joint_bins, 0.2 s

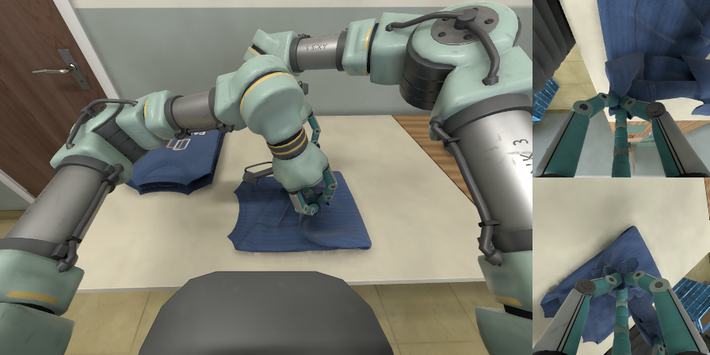R joints 114 5 -114 72 -117 125 -16, 553 -104 955, 0 -43 -91, -86 -46 21, 4, tips 0 -7 146, 9 7 146, -10 7 146. L joints 91 11 -71 115 -119 101 104, 368 -100 957, 0 -42 -91, 87 45 -20, 3, tips 0 5 147, 10 -6 147, -10 -6 147. Torso joints 248. Base. Head 0 45. Camera 108 0 1286, 70 0 -71, 0 -100 0

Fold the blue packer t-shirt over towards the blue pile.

126 126 128 127 128 127 130 48 128 128 128 128 128 128 128 128 128 125 132 128 132 127 127 128 55 128 128 128 128 128 128 128 128 128 128 128 128 128 128 128
